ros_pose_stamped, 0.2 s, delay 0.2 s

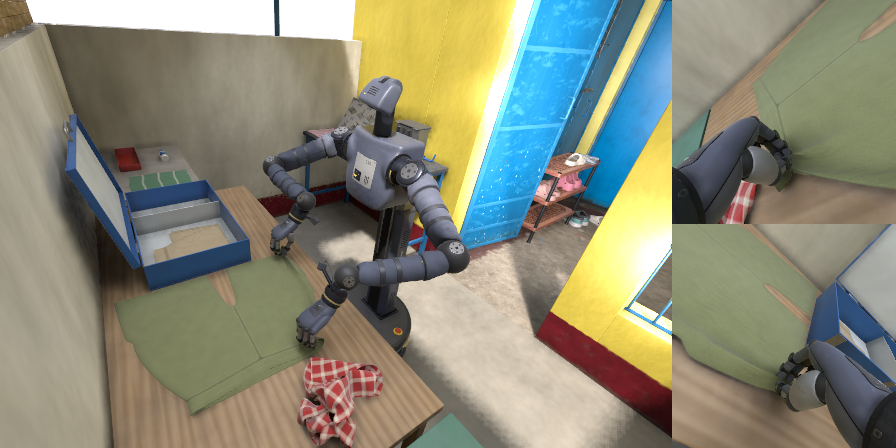R 470 -2 31, 0 -1 -100, 100 1 0, 1, tips 17 43 121, 21 59 125, 4 59 125, -12 55 121, -27 56 109. L 574 394 23, 0 0 -100, -100 -1 0, 0, tips 16 -45 121, 19 -58 126, 4 -54 124, -12 -52 122, -27 -54 109. Base. Camera 904 948 806, -49 -70 -52, -84 54 7
right_pose: {position: {x: 0.4699, y: -0.0024, z: 0.0314}, orientation: {x: 0.703, y: 0.711, z: -0.003, w: 0.001}}
right_gripper: {position: 0.0005}
right_thumb: {thumb_x: 0.0169, thumb_y: 0.0434, thumb_z: 0.1214}
right_index: {index_x: 0.0209, index_y: 0.0586, index_z: 0.1250}
right_middle: {middle_x: 0.0038, middle_y: 0.0594, middle_z: 0.1249}
right_ring: {ring_x: -0.0123, ring_y: 0.0546, ring_z: 0.1213}
right_little: {little_x: -0.0271, little_y: 0.0564, little_z: 0.1093}
left_pose: {position: {x: 0.5738, y: 0.3939, z: 0.0231}, orientation: {x: 0.710, y: -0.704, z: -0.001, w: 0.001}}
left_gripper: {position: 0.0000}
left_thumb: {thumb_x: 0.0156, thumb_y: -0.0455, thumb_z: 0.1214}
left_index: {index_x: 0.0195, index_y: -0.0582, index_z: 0.1257}
left_middle: {middle_x: 0.0040, middle_y: -0.0545, middle_z: 0.1241}
left_ring: {ring_x: -0.0122, ring_y: -0.0519, ring_z: 0.1220}
left_little: {little_x: -0.0275, little_y: -0.0537, little_z: 0.1092}
base: {forward: 0.0000, left: 0.0000, turn_left: 0.000}

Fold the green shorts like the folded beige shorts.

right_pose: {position: {x: 0.4815, y: -0.0016, z: 0.0670}, orientation: {x: 0.704, y: 0.710, z: -0.004, w: 0.001}}
right_gripper: {position: 0.0000}
right_thumb: {thumb_x: 0.0187, thumb_y: 0.0668, thumb_z: 0.1101}
right_index: {index_x: 0.0198, index_y: 0.0406, index_z: 0.1184}
right_middle: {middle_x: 0.0048, middle_y: 0.0497, middle_z: 0.1209}
right_ring: {ring_x: -0.0123, ring_y: 0.0529, ring_z: 0.1218}
right_little: {little_x: -0.0272, little_y: 0.0555, little_z: 0.1093}
left_pose: {position: {x: 0.5792, y: 0.3941, z: 0.0401}, orientation: {x: 0.710, y: -0.704, z: 0.000, w: 0.001}}
left_thumb: {thumb_x: 0.0193, thumb_y: -0.0685, thumb_z: 0.1093}
left_index: {index_x: 0.0195, index_y: -0.0390, index_z: 0.1177}
left_middle: {middle_x: 0.0044, middle_y: -0.0492, middle_z: 0.1214}
left_ring: {ring_x: -0.0122, ring_y: -0.0513, ring_z: 0.1220}
left_little: {little_x: -0.0274, little_y: -0.0532, little_z: 0.1092}
